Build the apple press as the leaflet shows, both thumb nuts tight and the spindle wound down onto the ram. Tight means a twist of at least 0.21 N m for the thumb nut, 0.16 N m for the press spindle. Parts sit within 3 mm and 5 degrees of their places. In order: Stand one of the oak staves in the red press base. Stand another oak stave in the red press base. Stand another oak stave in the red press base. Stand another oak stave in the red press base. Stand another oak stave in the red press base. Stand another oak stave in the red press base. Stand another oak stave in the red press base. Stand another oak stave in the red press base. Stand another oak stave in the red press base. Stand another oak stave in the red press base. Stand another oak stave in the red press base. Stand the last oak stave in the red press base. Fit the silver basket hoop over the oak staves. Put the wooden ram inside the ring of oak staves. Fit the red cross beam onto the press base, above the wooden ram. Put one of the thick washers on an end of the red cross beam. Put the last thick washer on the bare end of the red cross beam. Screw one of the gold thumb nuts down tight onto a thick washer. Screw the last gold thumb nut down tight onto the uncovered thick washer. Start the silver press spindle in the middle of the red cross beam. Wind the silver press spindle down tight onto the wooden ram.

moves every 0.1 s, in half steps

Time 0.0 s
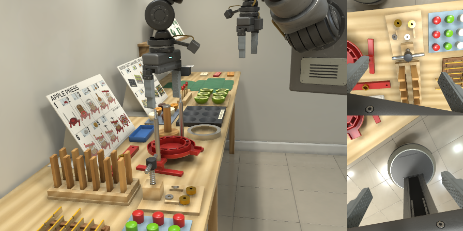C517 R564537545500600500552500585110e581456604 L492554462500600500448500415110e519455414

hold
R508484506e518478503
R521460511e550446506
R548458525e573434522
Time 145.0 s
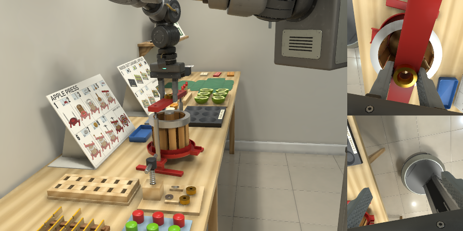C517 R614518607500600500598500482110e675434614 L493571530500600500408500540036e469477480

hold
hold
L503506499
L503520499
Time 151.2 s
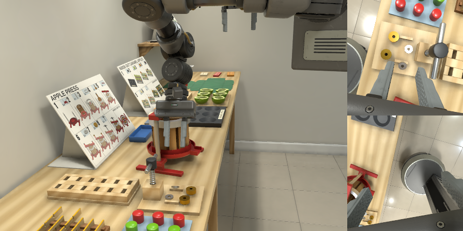C517 R564518591500600500596500526110e616434623 L497590472492591460402500519035e484487458

L497524501
L493550501
L496576500
L497584501
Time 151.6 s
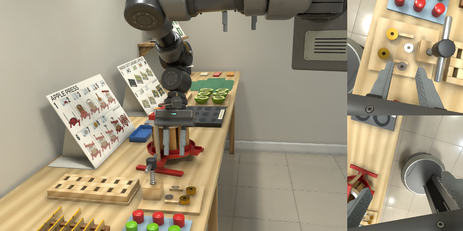C517 R564518591500600500596500526110e616434623 L496599472492591460402500519035e485494460

L500578500e508560517
L500558500e507538514
L500532500e505524509
hold
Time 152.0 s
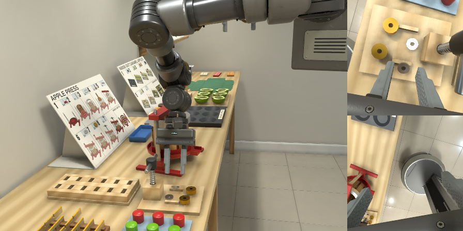C517 R564518591500600500596500526110e616434623 L496612472492591460402500519035e486503463

hold
hold
L501520498
L500542500500502500500
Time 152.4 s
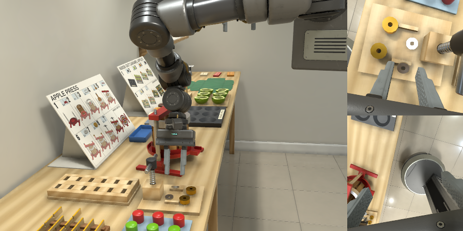C517 R564518591500600500596500526110e616434623 L496613472492591460402500519035e486504462

L500550500
L499544502
L500528500
hold
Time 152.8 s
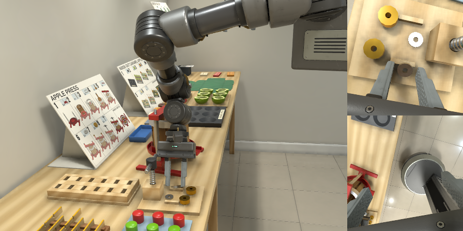C517 R564518591500600500596500526110e616434623 L496622472492591460402501520035e488512464

L500500500
L500500500502500501485
L500500500
hold
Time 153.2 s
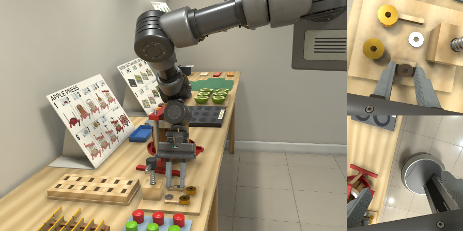C517 R564518591500600500596500526110e616434623 L496622472492592461402500520023e488512464

hold
hold
L500500500500500500495
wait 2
L501472498
L501444498
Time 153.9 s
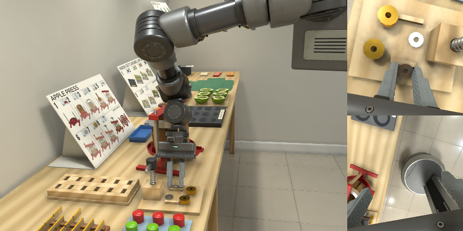C517 R564518591500600500596500526110e616434623 L496620472492592461402500520023e488511463

L504418495502494501500
L508406486504488500500
L514404473510476498500
L519412460517464496500
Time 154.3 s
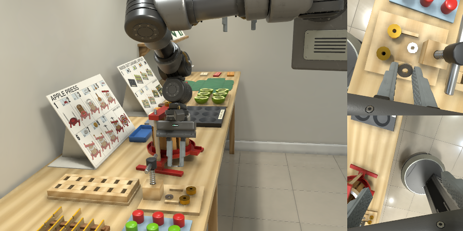C517 R564518591500600500596500526110e616434623 L497605470493593463401499515023e484497454

L525436447522452499500
L527462442526444500500
L529488438527440503500
L528508440525440507500
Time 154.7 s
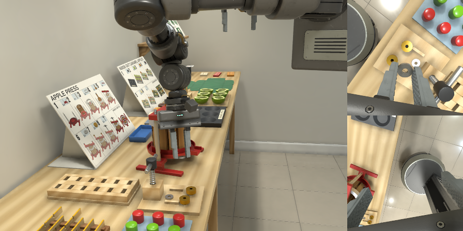C517 R564518591500600500596500526110e616434623 L502593458504598481403499475023e484491425

L527534442525442508500
L521556446522448509500e545554374
L516578457518460510500
L510588472511474509500
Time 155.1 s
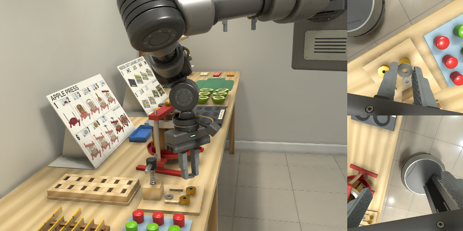C517 R564518591500600500596500526110e616434623 L507604447502600497419500441023e491500400

L504582486505486504500
L500564496502494501500
L500534500502498501500
hold
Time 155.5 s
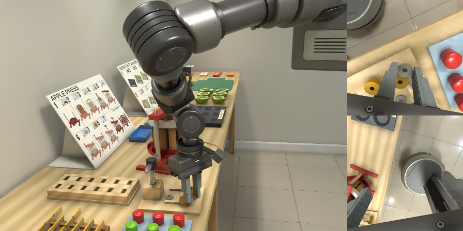C517 R564518591500600500597500526110e616434623 L507617445500600500423500436023e494509398

L503500499
L500500500
hold
L499508502
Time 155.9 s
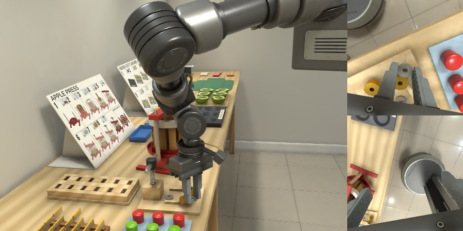C517 R564518591500600500596500526110e616434623 L507617445500600500423500436023e494509398

L499522502
L500530500
L500528500
L500518500
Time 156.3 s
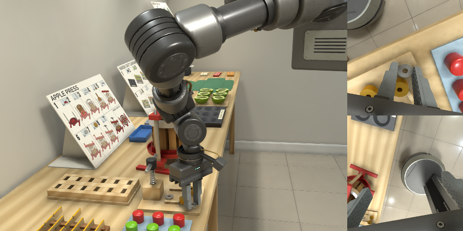C517 R564518591500600500596500526110e616434623 L507622445500600500423500436023e494512399

hold
hold
hold
L502500501500500500512
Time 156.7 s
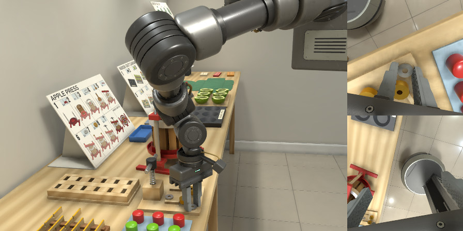C517 R564518591500600500596500526110e616434623 L507623446500600500423500436023e494513399

hold
hold
hold
hold
hold
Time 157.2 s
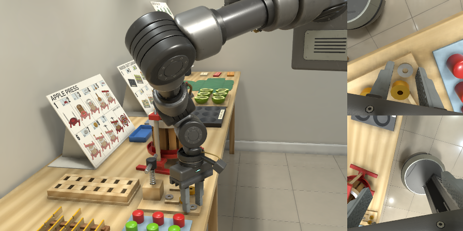C517 R564518591500600500596500526110e616434623 L507623446500600500423500436035e494513400

L500478500
L500458500
L498448499e498466490
L501456498e496468494
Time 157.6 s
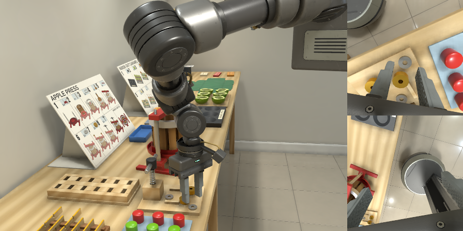C517 R564518591500600500596500526110e616434623 L507615445500600500423500436035e494509398

L500472500e498482499
hold
hold
hold
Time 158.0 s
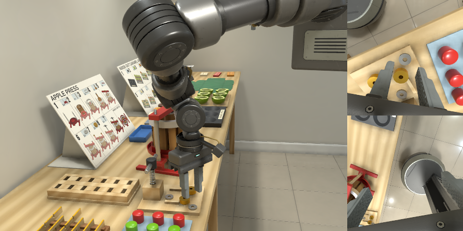C517 R564518591500600500596500526110e616434623 L507613446500600500423500436035e494506397

hold
L500520500
L500542500
L501552498
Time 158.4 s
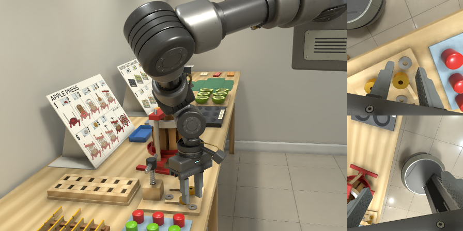C517 R564518591500600500596500526110e616434623 L507619446500600500423500436035e494509398

L500546500
L500528500
hold
hold
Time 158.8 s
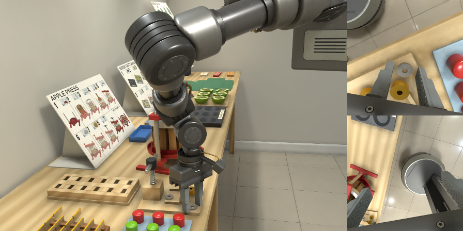C517 R564518591500600500596500526110e616434623 L507623446500600500423500436035e494513400

L500500500499500502465
L500500500
hold
hold
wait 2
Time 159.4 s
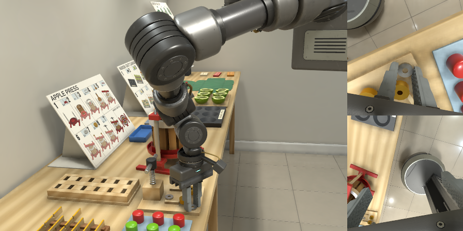C517 R564518591500600500596500526110e616434623 L507624446499600500423499436023e494513400

L500468500
L499434502e496458490
L499404508e493440486
L497392512e492434494
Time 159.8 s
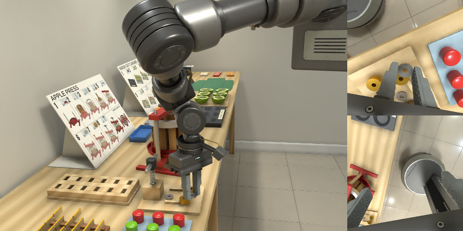C517 R564518591500600500596500526110e616434623 L507612446499600500423500436023e493506398

L491386520
L488388528
L484392537
L481396544
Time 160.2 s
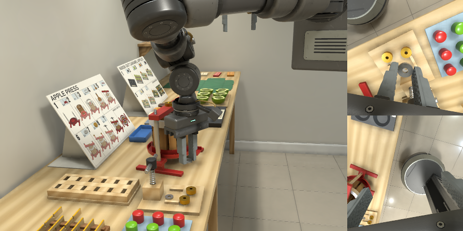C517 R564518591500600500596500526110e616434623 L505589452499600501423500436023e491493399

L476400555e482428547
L474406565e482424558
L470412574e484416567
L469420578e489422567
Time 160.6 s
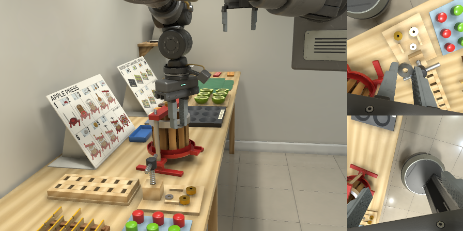C517 R564518591500600500596500526110e616434623 L499569464499600500423500436023e488477410

L465426583e493436573
L464430585e497442573
L463430586e504432578
L464434589e508434577
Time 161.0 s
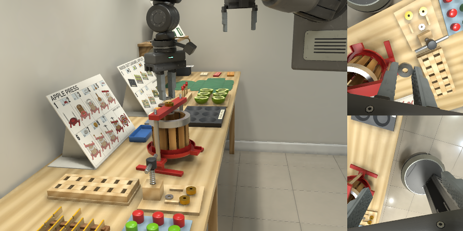C517 R564518591500600500596500526110e616434623 L492554482500600500423499436023e488463425

L462448595e507454586
L461470596e504480588
L464518585e495514583
L470562565e488542573
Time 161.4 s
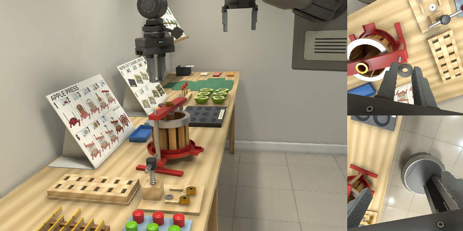C517 R564518591500600500596500526110e616435623 L485547499500600500423500436023e488458444

L482580536e484558543
L492572514e485556520
L499546502
hold
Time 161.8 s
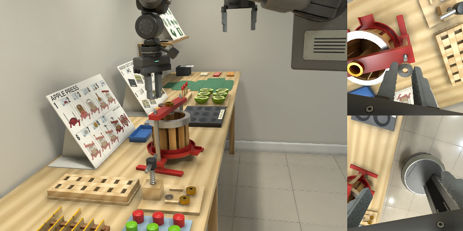C517 R564518591500600500596500526110e616434623 L482562506500600500423500436023e486468450

hold
hold
hold
L499524497
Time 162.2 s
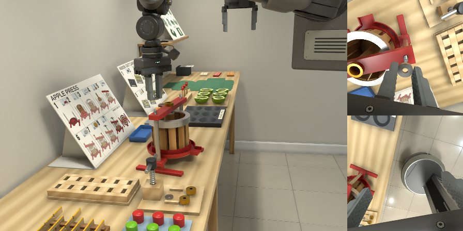C517 R564518591500600500596500526110e616434623 L482562506499600500423499436023e486469450

L499548497
L499550497
L498536499
L500526500
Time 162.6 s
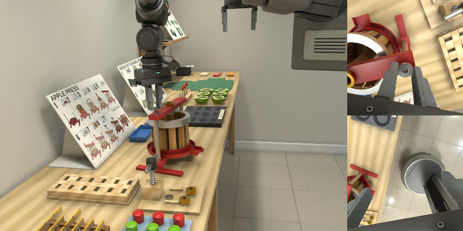C517 R564518591500600500596500526110e616434623 L482571506500600500423499436023e485475451

L503524499
L503514499
hold
hold
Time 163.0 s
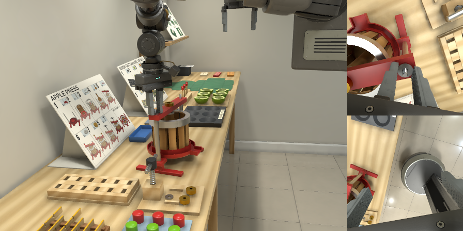C517 R564518591500600500596500526110e616434623 L482574506499600500423499436023e484477451

L500500500
hold
L500500500501500498513
hold
L500500500500500500500
hold
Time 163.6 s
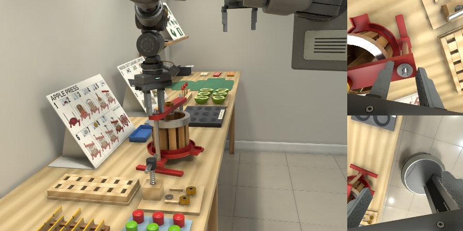C517 R564518591500600500596500526110e616434623 L482574506500600500423500436036e484477451

hold
hold
R509478515500506500500e523486497 L501466498
R519456532500514500500e550470491 L500434496500502500500
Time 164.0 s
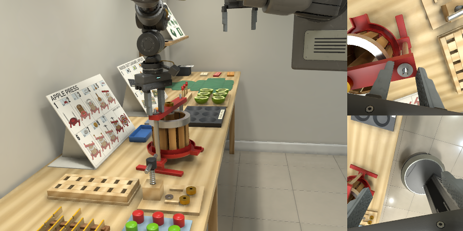C517 R564518591500600500597500526110e617433623 L482574506500600500423500436036e484476451

R536458559500526500500e570480504 L502404490500514500500
R551476580500534500500e576504521 L509400480500528500464
R557500596500538500500e575524534 L510426467500548500500
R553518594500538500500 L511468455498564499500
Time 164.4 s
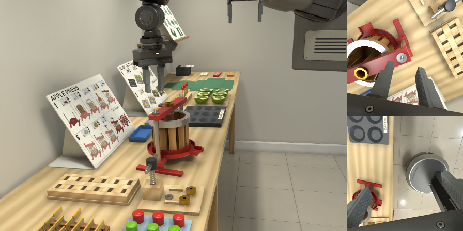C517 R574511607500600500600501503110e632433626 L483554501499600501412500452028e487463444

R536536570501528498500 L509510447498572499500e502490455
R519544541501518498500 L508534445500574500500e498506458
R506532516 L509550443500574500500e496520459
L511558444500572500500e494530463
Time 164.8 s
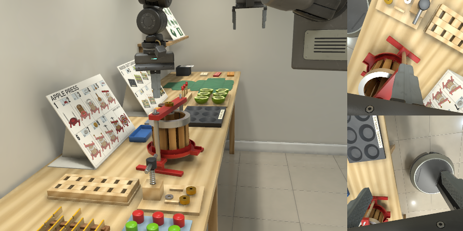C517 R579518617500600499599500488110e639440632 L485559491500600500400500502000e486464435

R501502498502500501500 L513562445500574500500e494532463
L512560446500574500500e494538458
L512560446500574500500e495554456
L512562446500572500500e496556453
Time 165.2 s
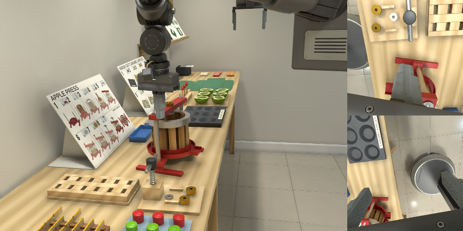C517 R579519617500600500599500488110e639440632 L488572479500600500415500553000e485472426

L512564446500572500500e499562452
L512568446500574500500e502564451
L513578445500574500500e504568454
L511588448500572500500e505574457
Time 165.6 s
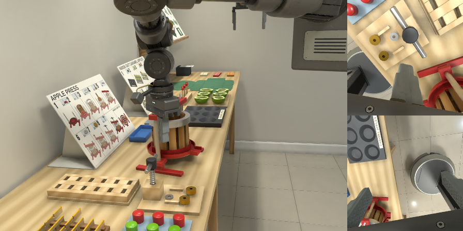C517 R579519617500600500599500488110e639440632 L490587468500600500453500588000e485485417

L509598454499564502500
L508602462499552502500
L504592476502534501500
L503574488502518501500
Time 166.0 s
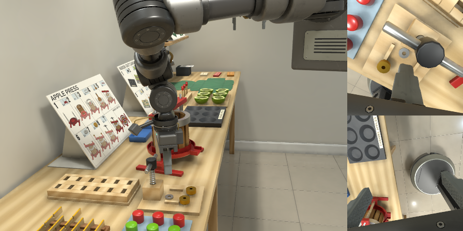C517 R579519617500600500599500488110e639440632 L491605461500600499487501599000e487500412

L502540496
R502500501 L503514499
L500500500
hold
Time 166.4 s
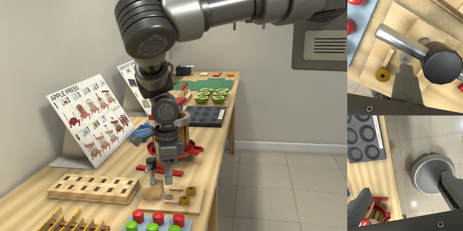C517 R579519617500600500599500488110e639440632 L492612460500600500491500600000e487503413

hold
L500522500
L500544500
L502554501500502500500
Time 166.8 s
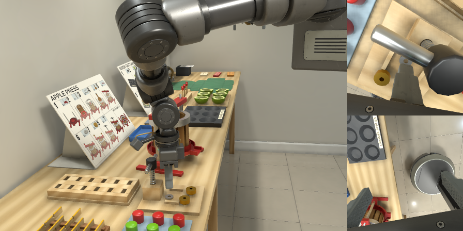C517 R579519617500600500599500488110e639440632 L492617460500600500491500600000e487506414

L502544501500502500500e507540505
L504526500e508530497
L510510498
L512502498
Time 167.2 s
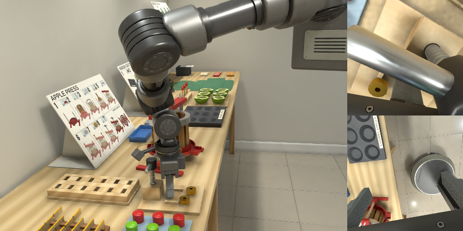C517 R579519617500600500599500488110e639440632 L493623460500600500492500600000e488512414

L512502497
L512502497
L512502498
L512502498
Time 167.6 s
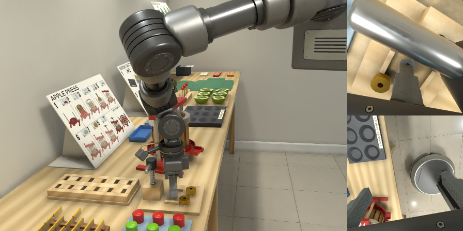C517 R579519617500600500599500488110e639440632 L495623459500600500492500600000e489512413

L512502498
hold
hold
hold
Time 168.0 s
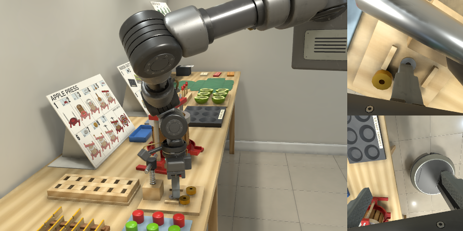C517 R579519617500600500599500488110e639440632 L496623459500600500492500600000e489512413

L503472499
L503438499
L497406501499506502500
L498400499499516502535e495432487
